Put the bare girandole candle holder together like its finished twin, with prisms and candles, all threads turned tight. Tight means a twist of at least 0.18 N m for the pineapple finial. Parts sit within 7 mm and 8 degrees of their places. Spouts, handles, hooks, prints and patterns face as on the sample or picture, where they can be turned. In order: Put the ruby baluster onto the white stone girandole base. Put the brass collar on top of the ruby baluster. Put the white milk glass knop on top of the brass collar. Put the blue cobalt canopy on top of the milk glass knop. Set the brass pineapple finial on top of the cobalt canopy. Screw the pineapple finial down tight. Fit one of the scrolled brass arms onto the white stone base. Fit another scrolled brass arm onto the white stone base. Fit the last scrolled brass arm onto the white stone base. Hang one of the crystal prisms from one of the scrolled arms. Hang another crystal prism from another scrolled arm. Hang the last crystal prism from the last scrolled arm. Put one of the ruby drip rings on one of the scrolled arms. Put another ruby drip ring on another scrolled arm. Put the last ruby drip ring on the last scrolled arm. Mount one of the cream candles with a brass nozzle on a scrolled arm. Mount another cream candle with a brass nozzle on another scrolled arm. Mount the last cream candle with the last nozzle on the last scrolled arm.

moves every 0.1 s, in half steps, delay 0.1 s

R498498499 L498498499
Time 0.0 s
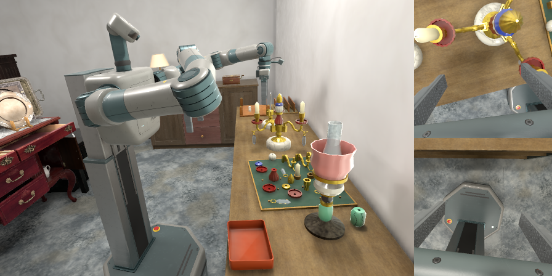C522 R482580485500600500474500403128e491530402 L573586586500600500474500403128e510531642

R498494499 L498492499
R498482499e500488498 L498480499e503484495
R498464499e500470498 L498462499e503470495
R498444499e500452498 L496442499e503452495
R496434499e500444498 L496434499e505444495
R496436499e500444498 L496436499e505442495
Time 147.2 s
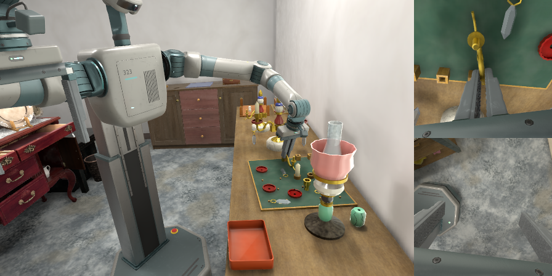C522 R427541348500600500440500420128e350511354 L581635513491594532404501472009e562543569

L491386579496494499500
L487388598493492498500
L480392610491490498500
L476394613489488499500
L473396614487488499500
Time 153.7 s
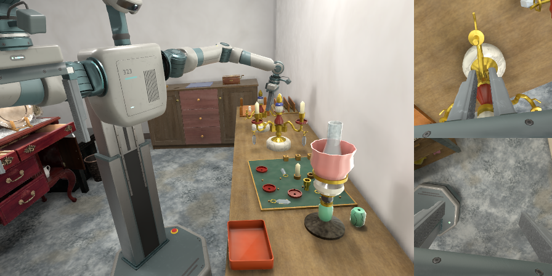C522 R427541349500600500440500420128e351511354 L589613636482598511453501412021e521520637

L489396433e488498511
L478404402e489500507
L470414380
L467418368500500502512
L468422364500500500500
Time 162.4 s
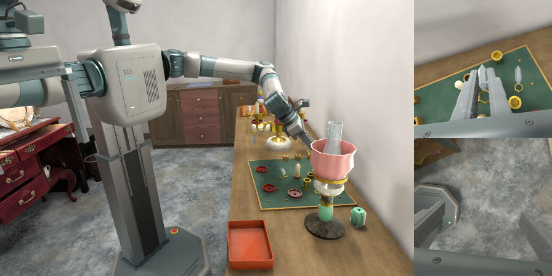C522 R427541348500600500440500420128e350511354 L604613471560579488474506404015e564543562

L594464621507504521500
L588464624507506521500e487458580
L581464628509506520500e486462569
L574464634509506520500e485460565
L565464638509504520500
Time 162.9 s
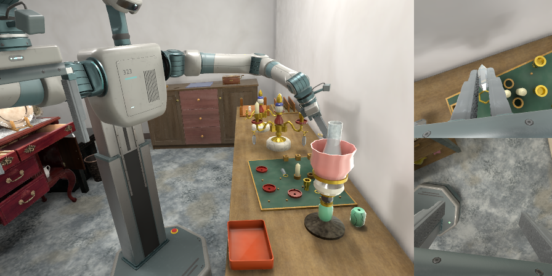C522 R427541349500600500440500420128e350511354 L622606494548587491470507405015e561534579

L558464642510504522500
L549466647508504523500
L541470649508506523500
L532476655508506523500
L524478655510506522500
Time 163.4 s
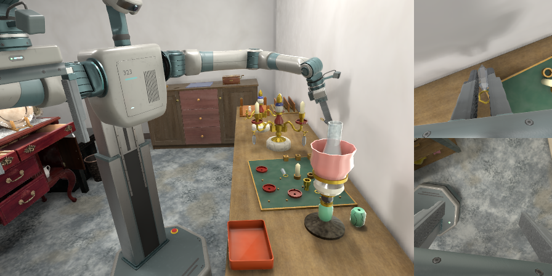C522 R427541349500600500440500420128e351512354 L633600521534594495466508406015e558529591

L514482657510506522500
L508486659510506522500e479484540
L500492659507506521500
L492500661507506521500
L484508661507506521500
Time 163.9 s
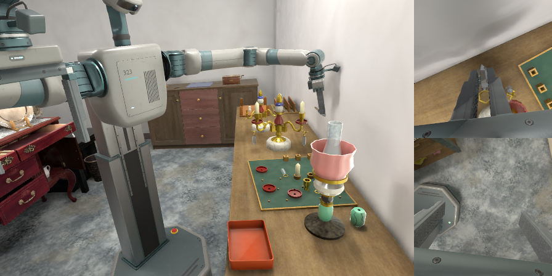C522 R427541349500600500440500420128e351512354 L637597550520598499461507408015e553526600

L477514658507506521500
L471516658507504521500
L465518657507504521500
L458516657505504521500
L454516654505506519500
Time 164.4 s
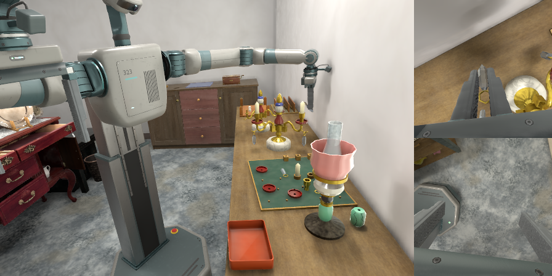C522 R427541349500600500440500420128e351512354 L633600581506600502457505410015e549526608

L449516653505506519500
L446522649506506517500
L448540639506504517500
L451566619506504515500e494512508
L463594585
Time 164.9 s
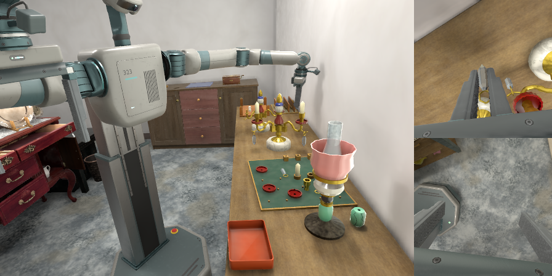C522 R427541349500600500440500420128e351511353 L624604610493600505453502412015e544527615

L478612551
L489606523
L494584510500500500500
L497550503500500500500
L496524501
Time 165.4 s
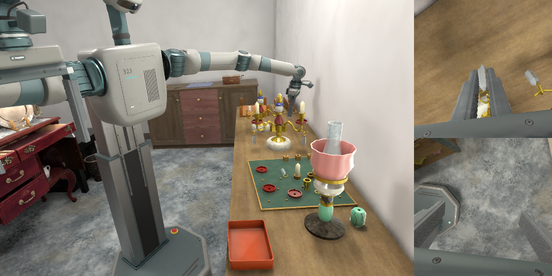C522 R427541349500600500440500420128e351511354 L619623621488599507452501412015e545533613

hold
hold
hold
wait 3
L497496497
hold
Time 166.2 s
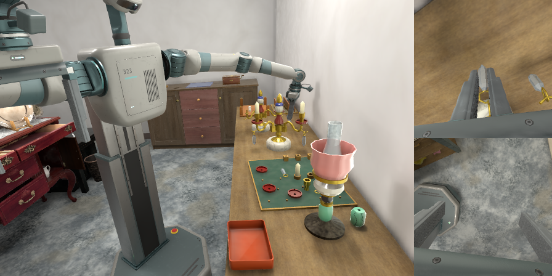C522 R427541349500600500440500420128e351511354 L619627621488599507452500412015e546534611

L497496497
hold
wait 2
L487504505
L476510510
L468516514
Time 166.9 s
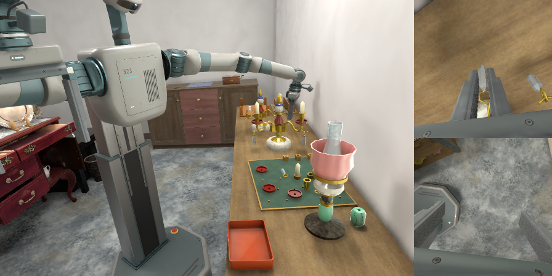C522 R427541349500600500440500420128e351511354 L619627620488599507452500412015e545534612

L469516516498500500500
L470516514
L474516513
L480514509
L487514505
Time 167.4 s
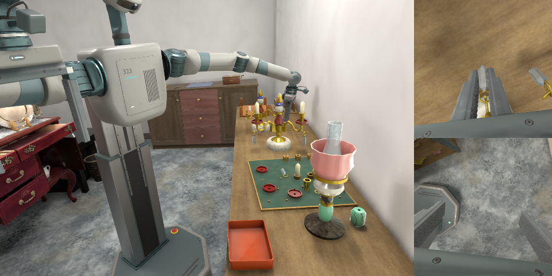C522 R427541349500600500439500420128e351511354 L614630623488599506452500412015e542534617

hold
hold
hold
hold
L498498500500500500513
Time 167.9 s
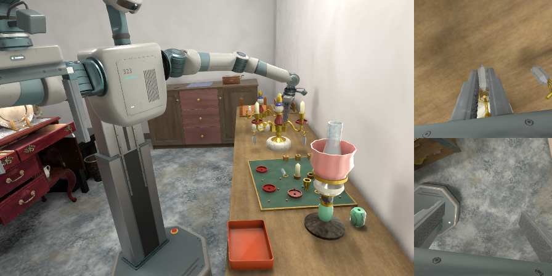C522 R427541349500600500440500420128e351511354 L612633624488599506452500412015e541534617

hold
hold
hold
L498492499
L501470498
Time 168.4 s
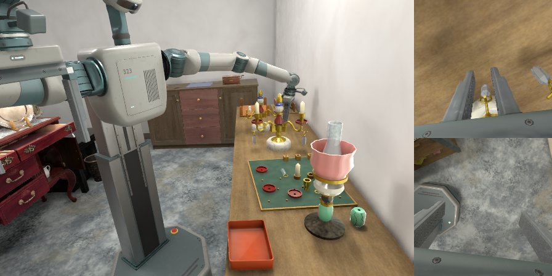C522 R427541349500600500440500420128e351511354 L612633624488599506452500412028e541534617

L503442495
L506410490
L503388481496500499500
L501378452487504497500
L499378422478506495500
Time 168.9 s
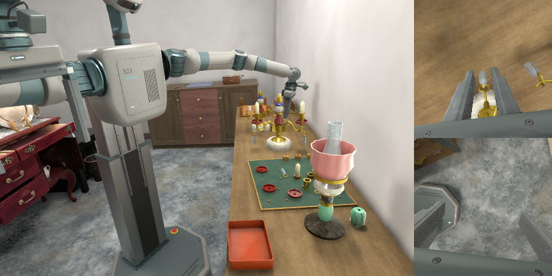C522 R427541349500600500440500420128e351511354 L613622622488599506452499412028e540530620

L494388394475510492500
L490398377473514490504
L483414364477518491500
L475426358482520492500
L470436353488522493500
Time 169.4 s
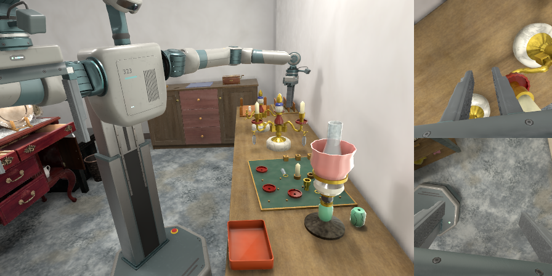C522 R427541349500600500440500420128e351511354 L613601604493599492446490417032e535525626

L464442354494524493500
L459444358501528494500
L455446361507530494500
Re502500501 L452446364513530495500e536494460
L448448365517532496500
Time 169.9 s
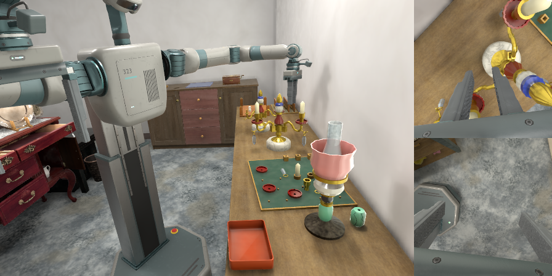C522 R427541349500600500440500420128e351511353 L608591579496599490434490426032e535524625

L444452366520532499500
L441458362525536500500
L441488368527534502500
L444522374527534502500
L446556382528534503500
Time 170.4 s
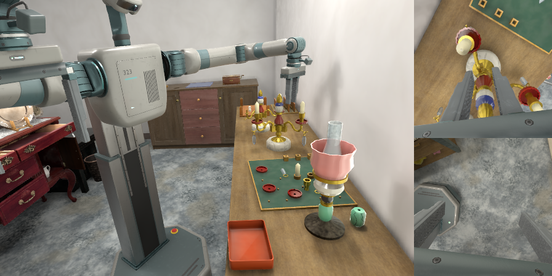C522 R427541349500600500440500420128e351511354 L597582550497600505418501443032e546523613

L448578389526532504500
L449590393524532504500
L451596395524530506500
L453596394522530507500e549540364
L453596394522530507500e543540357
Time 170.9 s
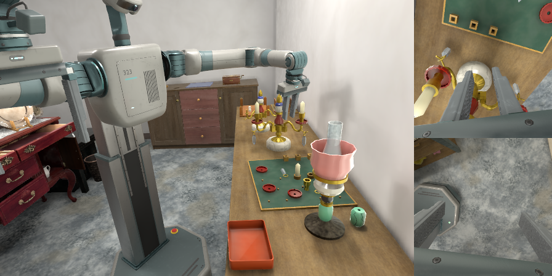C522 R427541349500600500440500420128e351511354 L588596528498597523408507463032e557528592

L456596396520530507500
L456598396521532509500
L458598395519532510500
L458598395519532510500
L460596397515530509500
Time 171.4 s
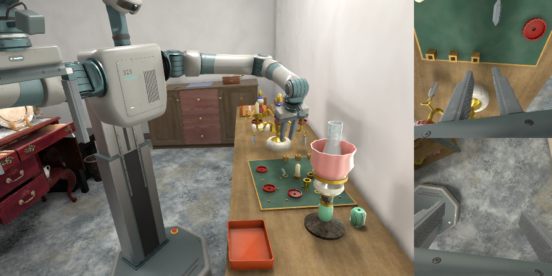C522 R427541348500600500440500420128e350511354 L580615508498593538402505483032e564537564

L464592404513528509500
L474582430510520506500
L483568457505512503500
L492546483
hold
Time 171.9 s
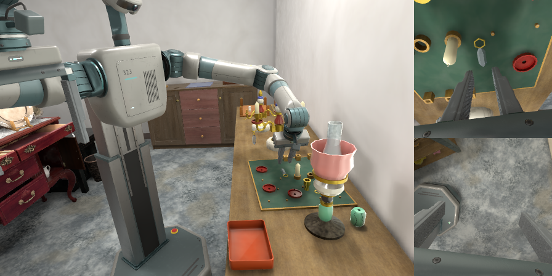C522 R427541348500600500440500420128e350511354 L574632491500589547400500499032e563548541

hold
hold
hold
hold
hold
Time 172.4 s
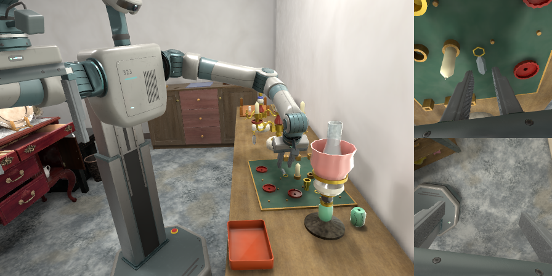C522 R427541348500600500440500420128e350511354 L573636490500589546400500500032e562549539

hold
L501500506
hold
hold
hold
hold
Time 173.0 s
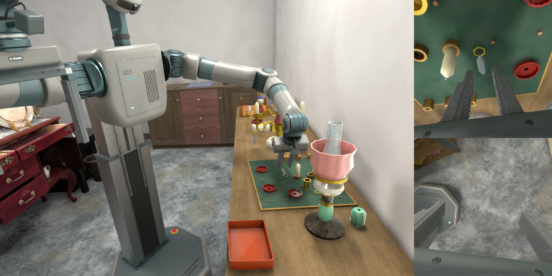C522 R427541348500600500440500420128e350511354 L574636490500589546400500500032e562549540

L500512510
L502528518
L502540526
L501544529e496516509
L500538525
L498530519
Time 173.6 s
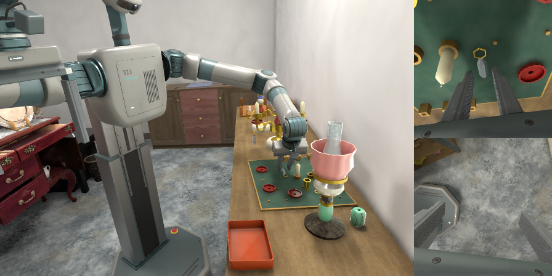C522 R427541348500600500440500420128e350511354 L574641493500589546400500500032e562552541

L499518513
hold
hold
hold
L500500502500500500468
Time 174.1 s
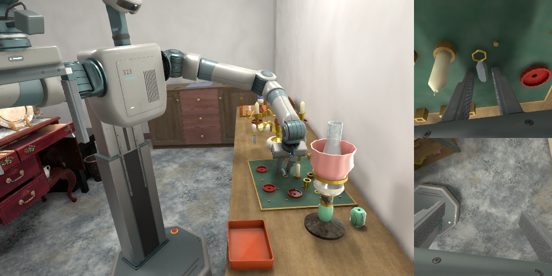C522 R427541348500600500440500420128e350511354 L574645495500589546400500500032e562553542

hold
hold
hold
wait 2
L499472502
L499444506
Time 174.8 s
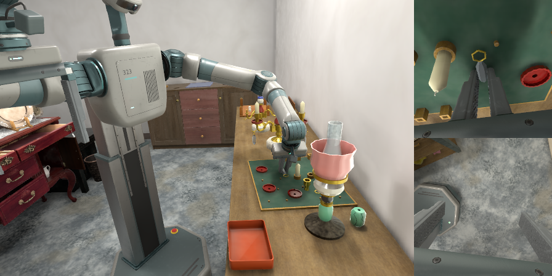C522 R427541348500600500440500420128e350511354 L574645495500589546400500500015e562553542

L499412531
L499394562498498500500
L498388593496494501500
L498388610494490501500
L498390616492486502500e498436632
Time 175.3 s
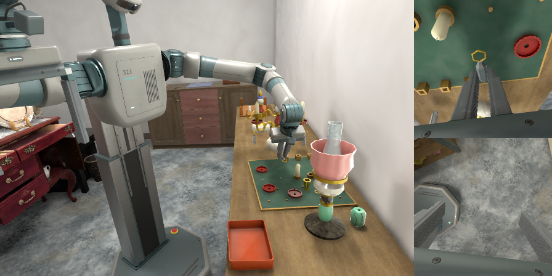C522 R427541348500600500440500420128e350511354 L574628504500589545400501499015e564545552

L494390617492484502500e489436632
L491390615490482500500e480434637
L487390614488480501500
L485390613485476499500
L484390611483474498500
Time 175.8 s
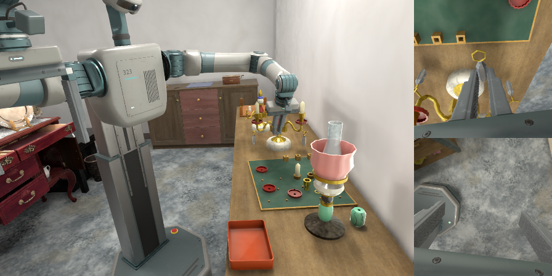C522 R427541348500600500440500420128e350511354 L573607525496592538401500488015e561533580

L484388609483470496500
L483386607481468497500
L480384604480466495500
L480388602478464493500
L476400603477460491500
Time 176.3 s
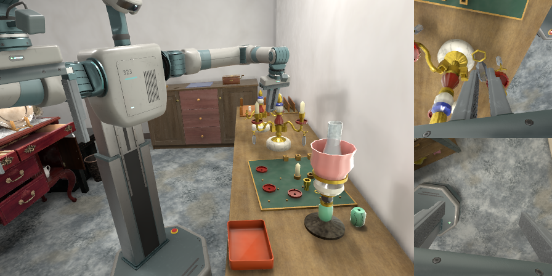C522 R427541349500600500440500420128e350511354 L570586546492597524405500469015e549524607

L472418604475456490500
L468448603474454486500
L467480601473454484500
L464516595475454483500
Re504498499 L465546593477454481500e350510603
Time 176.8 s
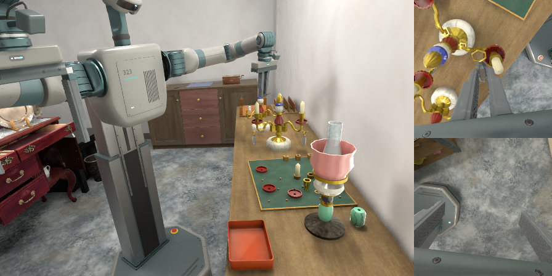C522 R427541349500600500440500420128e351511354 L565574563496600508416501445015e528521632

L462570590479454481500e344512594
Re504498499 L463584585478456479500e337514584
Re502498500 L462588581480456476500e336514571
L464590579481456474500e337516557
L463588577483454473500e342520545
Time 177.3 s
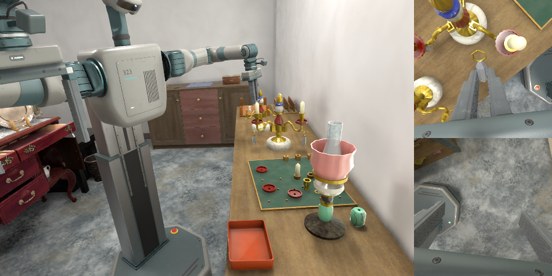C522 R427541349500600500440500420128e351511354 L558588582511599493439501421015e498523649

L465584577485454473500e344524536
Re501506498 L467580574485454473500e350530527
L466578572487454472500e357540515
L466576570488454470500e359554504
L466574570492454469500e361560497
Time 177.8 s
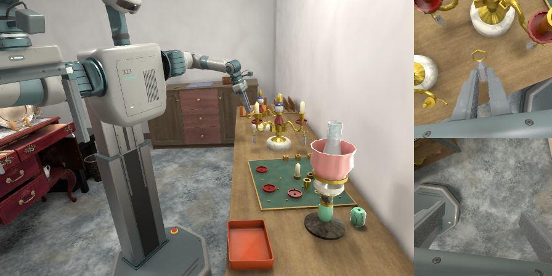C522 R427541349500600500440500420128e351511353 L552604596531594490466501406015e469528656

L466572570494454468500e368554491
L465570568495456470500e382540488
L465568568497456470500e392542481
L463566569499456469500e397546476
L463564567501456471500e405554472
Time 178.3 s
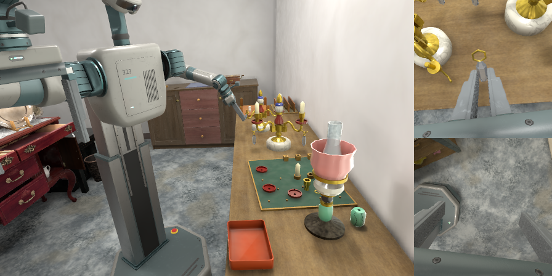C522 R427541349500600500440500420128e351511353 L547617608550587497493501400015e444538655

L466560562503458472500e428544477
L469548551502464477500e453522485
L479536538504474483500e478508493
L485520524501484489500e493498498
Le498496500
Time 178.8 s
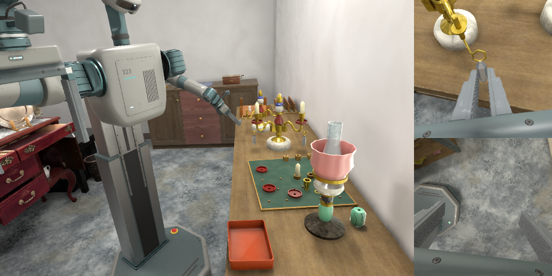C522 R426541349500600500440500420128e351511353 L540628620563576514520501402015e431545651

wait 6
L500500500
hold
hold
L510508506e518496506
L517514512e533488510
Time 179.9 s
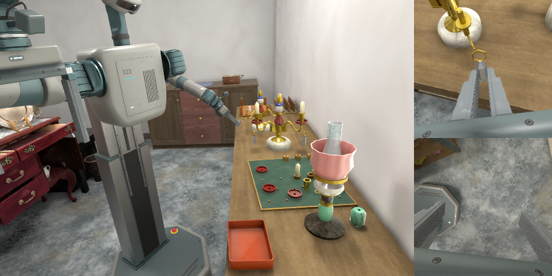C522 R427541349500600500440500420128e351511353 L540629620564575516523501403015e431544651

L525520517e551482514
L527520518e547480515
L525520518e548486511
L523518517502498500500e542490510
L515516513e535492508
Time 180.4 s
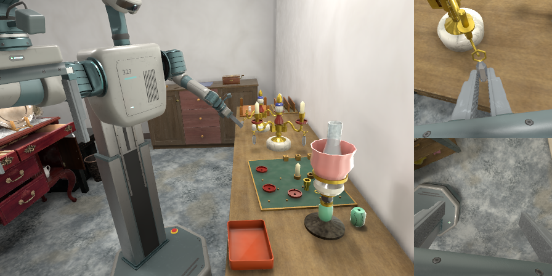C522 R427541349500600500440500420128e351511353 L544633623564575516523501403015e438542653

L509514510e529490507
L503510505e517494504
L501506504e511494503
hold
hold
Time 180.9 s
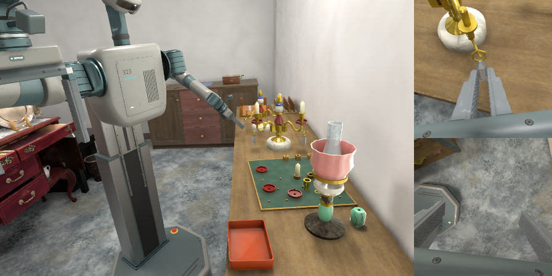C522 R427541349500600500440500420128e351511353 L546635625564575517523502403015e443540654

hold
L500500500498500500513
hold
hold
hold
L496496501
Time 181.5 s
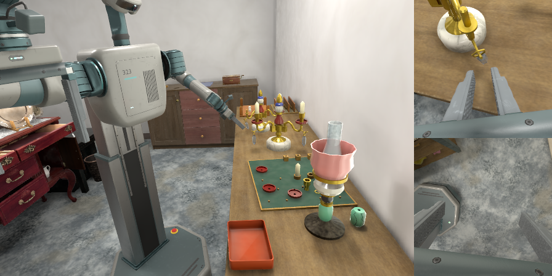C522 R427541349500600500440500420128e351511353 L546635625564575517523501403028e444540654

L489486499e500482502
L479476497e501458506
L468464494e502438508
L463458493e502428508
L465460492e501434506
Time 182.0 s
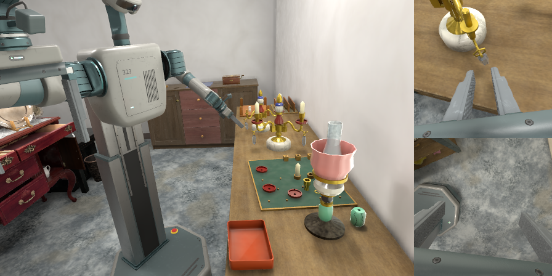C522 R427541349500600500440500420128e351511353 L544633624564575516523501403028e444535655

L472468495e501446504
L483480496e500468502
Le500482502
L496496501
hold
